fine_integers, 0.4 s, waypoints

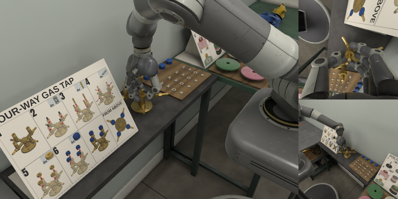R 542 24 111, -1 0 -100, 98 19 -1, 23, tips 0 -20 175, 30 11 175, 0 26 178, -30 10 175. Base. Camera 8 666 727, 49 -62 -61, -79 -62 0
54172,2403,11118,-19920,-24244,88,2282,0,-2041,17550,3034,1075,17463,0,2571,17844,-3034,1049,17459,0,0,0

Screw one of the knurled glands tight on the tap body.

54248,2527,11107,-20444,-23803,89,2126,0,-2147,17554,3034,1105,17473,0,2679,17847,-3034,1149,17459,0,1,2
